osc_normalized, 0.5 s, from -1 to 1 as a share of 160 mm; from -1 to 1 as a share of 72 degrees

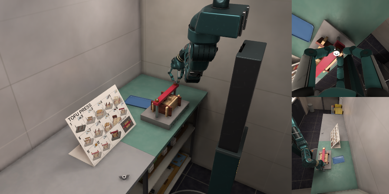R 348 -455 206, 0 0 -100, -100 -7 0, 27, tips 0 -27 152, 15 9 148, -19 11 150. Base. Camera -171 987 1001, 40 -75 -53, -89 -47 -1

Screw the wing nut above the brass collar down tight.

[-0.025, 0.023, 0.001, 0.004, -0.002, -0.280, 0.63, 0.000, -0.020, 0.009, 0.036, 0.024, 0.022, -0.030, 0.023, 0.016, 0.000, 0.000, 0.000]
